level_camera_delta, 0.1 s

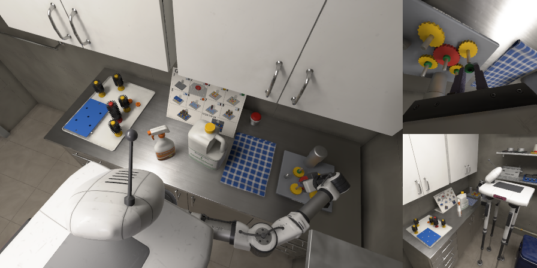R 502 1013 371, -12 93 34, -94 0 -33, 21. Base. Camera 1124, 2 85 53, 100 -3 0

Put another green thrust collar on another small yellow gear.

R499500501500500500489 B500500500
